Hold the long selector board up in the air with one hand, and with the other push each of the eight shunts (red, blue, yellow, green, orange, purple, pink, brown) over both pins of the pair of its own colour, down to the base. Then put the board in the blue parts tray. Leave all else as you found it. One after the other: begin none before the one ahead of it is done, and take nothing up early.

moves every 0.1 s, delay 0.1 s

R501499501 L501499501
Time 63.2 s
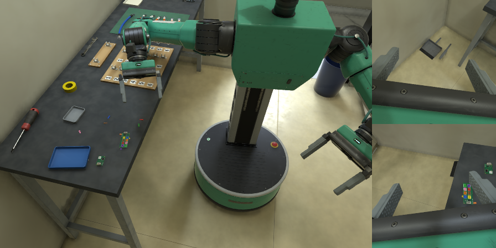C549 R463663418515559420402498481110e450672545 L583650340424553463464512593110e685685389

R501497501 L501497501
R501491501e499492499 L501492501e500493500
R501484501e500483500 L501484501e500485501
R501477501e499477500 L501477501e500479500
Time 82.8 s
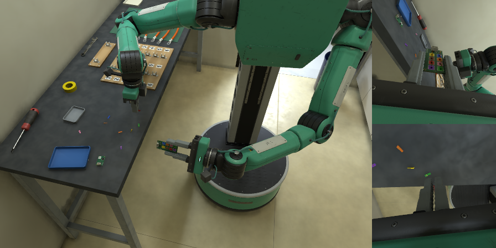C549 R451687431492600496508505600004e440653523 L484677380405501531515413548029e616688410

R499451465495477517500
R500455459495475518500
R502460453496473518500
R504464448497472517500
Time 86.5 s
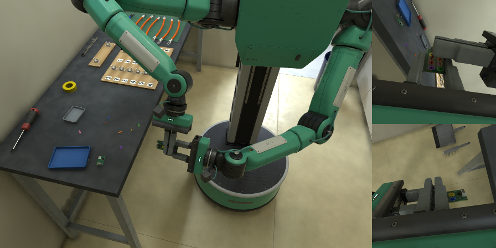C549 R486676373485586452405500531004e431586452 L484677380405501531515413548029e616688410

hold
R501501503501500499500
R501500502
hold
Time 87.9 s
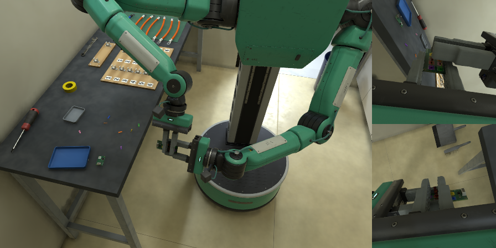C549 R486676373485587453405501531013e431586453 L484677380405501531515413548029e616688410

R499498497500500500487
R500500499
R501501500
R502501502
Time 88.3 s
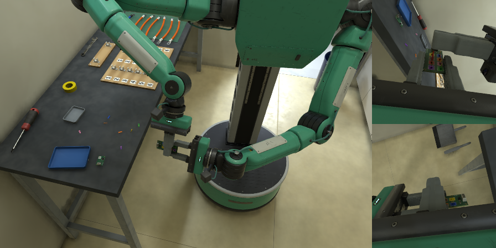C549 R485676371485587453405501531000e431585452 L484677380405501531515413548029e616688410

R502501503
R502502505
R502502506
R502502507
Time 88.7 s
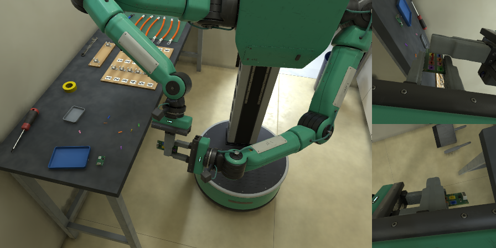C549 R486677372485587453405501531000e431586452 L484678380405501531515413548029e616688410

R503503507
hold
R502501504
hold
hold
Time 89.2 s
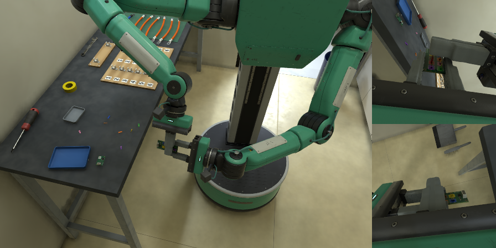C549 R486678373485586452405501531000e431586452 L484678381405501532515413548029e616688410

R500497498
R497494494
R488492493
R479493497
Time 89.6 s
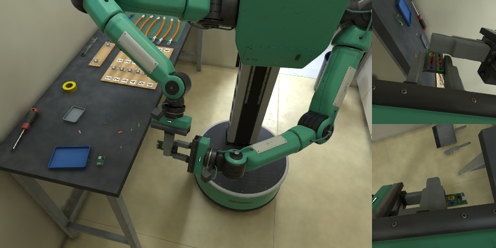C549 R484677371485587452405501531000e431586452 L484677380405501531515413548029e616688410

R468494503
R460495509500500501526
R455498519500501503500
R454501528500501504500
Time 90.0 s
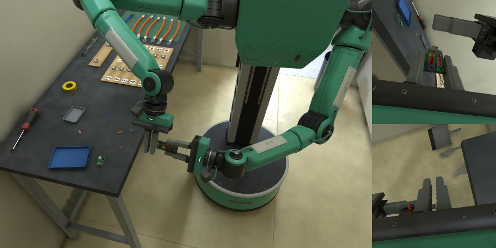C549 R469675373485587453405500531019e426591466 L484677380405501531515413548029e616688410

R460505533501501504500
R467507535502501504500e502582559
R469509539503501503500e514579555
R466512546506502502500
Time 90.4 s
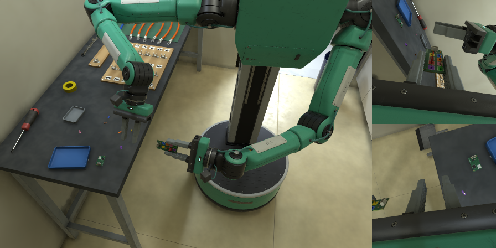C549 R452677387480587454405495532026e423622493 L484677380405501531515413548029e616688410

R463515553510502500500
R463517556514502496500
R464519555517503493500
R466522554520502490500
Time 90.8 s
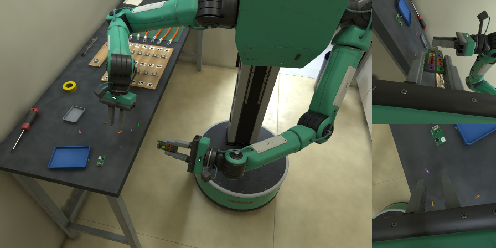C549 R437684409483594469406494533026e433646515 L484677380405501531515413548029e616688410

R468526553521501489500
R471532550519501490500
R478533541514501492500e503495510
R488528525507501496500
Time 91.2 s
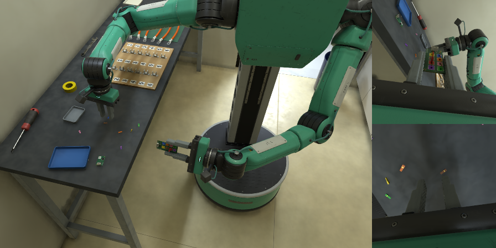C549 R423697430498600496406500533026e438649524 L484677380405501531515413548029e616688410

R495518511
R499508504
R500501502
hold
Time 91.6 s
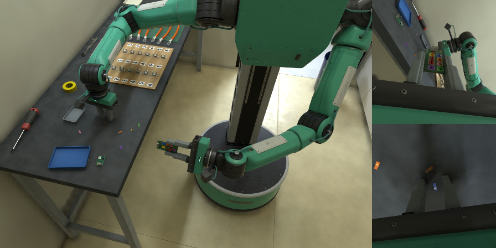C549 R421704435500600500406500534026e439649527 L484677380405501531515413548029e616688410

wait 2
R501499500500500500490
R501500500
R502502500500499500500
R502503500
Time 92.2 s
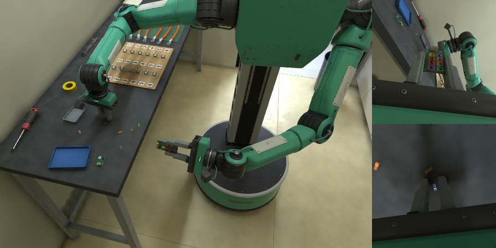C549 R421705434500600500406500534016e439648526 L484677380405501531515413548029e616688410

R501504500
R501504501
R501499501
hold
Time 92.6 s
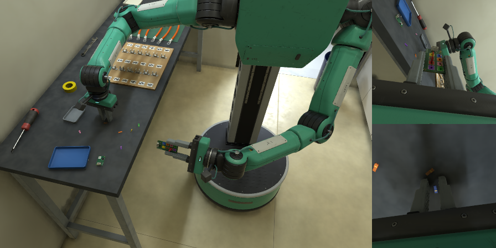C549 R421706434500600500406500533016e439648526 L484677380405501531515413548029e616688410

hold
hold
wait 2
R501499501500500500490
hold
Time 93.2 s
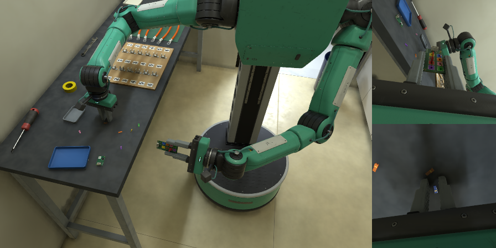C549 R421706434500600500406500533015e439648526 L484677380405501531515413548029e616688410

hold
hold
R502488500
R503475497500499501500
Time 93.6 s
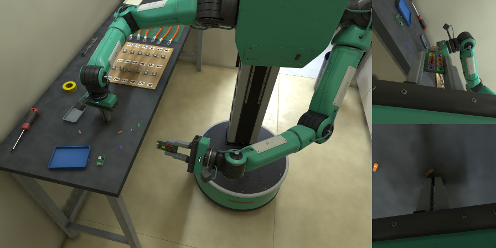C549 R421705434500600500406500533004e439648526 L484677380405501531515413548029e616688410

R507460487496499503500
R512451478492500505500
R518451469488500507500
R522456463486500509500
